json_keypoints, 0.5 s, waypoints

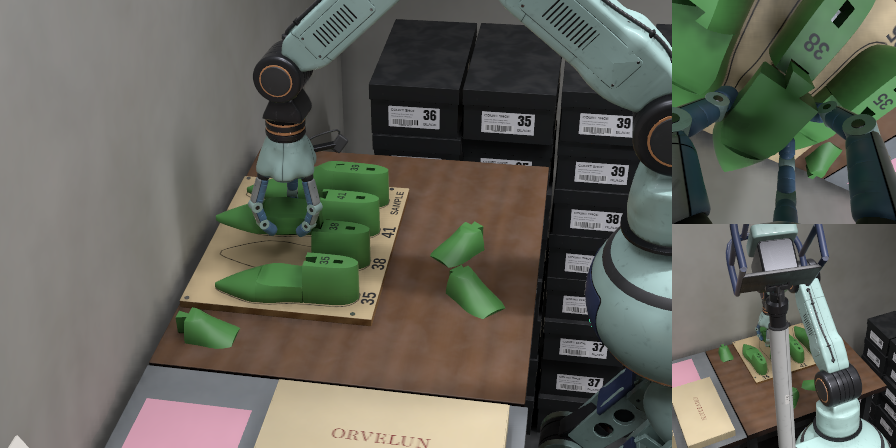R 529 8 896, 3 5 -100, -13 99 5, 59, tips 0 -55 146, 22 17 148, -23 17 148. Base. Camera 113 1403 1858, 20 -81 -56, -98 -21 -4
{"arm": {"points": [526.2, 2.4, 1015.7, 534.5, -30.6, 894.1, 524.3, 47.3, 897.7], "thumb": [0.0, -55.4, 146.2], "index": [21.5, 17.4, 148.1], "middle": [-23.2, 17.4, 147.9]}, "base": [0.0, 0.0, 0.000]}

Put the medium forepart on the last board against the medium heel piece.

{"arm": {"points": [525.0, 2.7, 1002.5, 532.6, -23.6, 881.2, 524.2, 40.6, 884.1], "thumb": [0.0, -20.1, 139.3], "index": [11.1, -6.2, 139.6], "middle": [-12.2, -6.0, 139.1]}, "base": [-0.2, 0.0, 0.000]}
